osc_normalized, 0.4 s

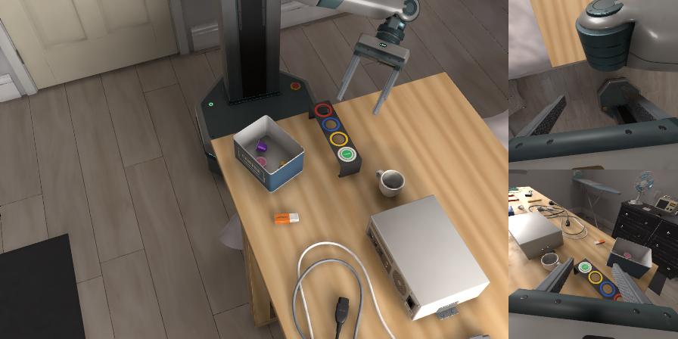R 720 90 171, 59 -61 -53, -72 -70 0, 89. L 464 281 261, 0 0 -100, 0 -100 0, 128. Camera 1527 -364 1187, -55 12 -83, 25 97 -3

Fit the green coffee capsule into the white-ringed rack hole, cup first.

done
